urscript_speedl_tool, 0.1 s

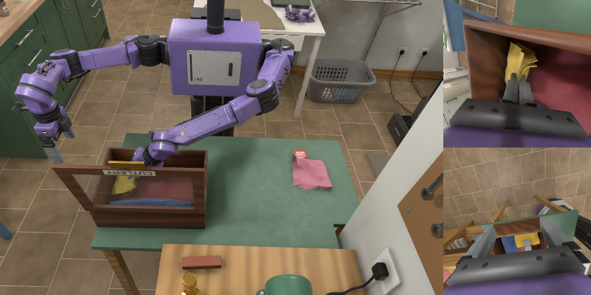R -451 707 640, 0 100 0, 0 0 100, 92. L -272 864 657, -61 79 0, 79 61 1, 6. Base. Camera 931, 3 73 68, 100 -4 0

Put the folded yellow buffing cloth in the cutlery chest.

speedl(in_tool([0.000, 0.000, 0.000, 0.00, 0.00, 0.00]), a=5) # right
rq_move(4) # right
speedl(in_tool([0.002, 0.032, 0.006, -0.05, 0.00, 0.00]), a=5) # left
rq_move(235) # left
set_base([0.000, 0.000, 0.00])
